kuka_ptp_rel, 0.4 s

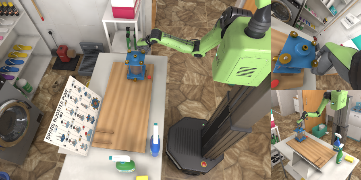R joints 11 21 104 -83 22, 521 -330 208, -6 -13 -99, 92 -38 0, 20, tips 15 23 124, 15 71 125, 7 44 74, -10 40 66. Torso joints 909. Base. Camera 340 591 1169, 15 -52 -84, -98 -18 -7

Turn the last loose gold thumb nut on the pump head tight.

PTP_REL {A1 -1.08, A2 -0.71, A3 0.77, A4 3.56, A5 -15.07}
GRIP(20.0)
